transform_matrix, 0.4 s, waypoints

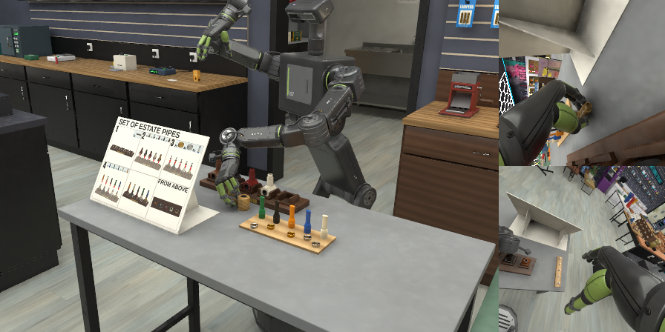R 408 -124 448, 0 0 -100, 100 0 0, 96, tips 15 -12 123, 21 106 124, 4 106 125, -13 107 122, -28 104 102. L 549 244 21, -21 50 -84, -92 -39 0, 15, tips 15 -32 124, 23 -61 125, 6 -63 125, -10 -40 64, -21 -39 58. Base. Camera 1267 1443 642, -51 -79 -34, -84 54 1
right matrix: 0.000 1.000 -0.002 0.408 1.000 0.000 -0.001 -0.124 -0.001 -0.002 -1.000 0.448; gripper: 0.096; thumb: 0.015 -0.012 0.123; index: 0.021 0.106 0.124; middle: 0.004 0.106 0.125; ring: -0.013 0.107 0.122; little: -0.028 0.104 0.102
left matrix: 0.326 -0.922 -0.208 0.549 -0.775 -0.387 0.500 0.244 -0.541 -0.002 -0.841 0.021; gripper: 0.015; thumb: 0.015 -0.032 0.124; index: 0.023 -0.061 0.125; middle: 0.006 -0.063 0.125; ring: -0.010 -0.040 0.064; little: -0.021 -0.039 0.058
base: 0.000 0.000 0.000

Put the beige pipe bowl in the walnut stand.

right matrix: 0.000 1.000 -0.003 0.408 1.000 0.000 -0.001 -0.124 -0.001 -0.003 -1.000 0.448
left matrix: 0.308 -0.929 -0.206 0.545 -0.795 -0.370 0.481 0.245 -0.523 0.016 -0.852 0.049; gripper: 0.000; thumb: 0.018 -0.057 0.113; index: 0.022 -0.047 0.120; middle: 0.005 -0.049 0.119; ring: -0.010 -0.040 0.059; little: -0.020 -0.039 0.054
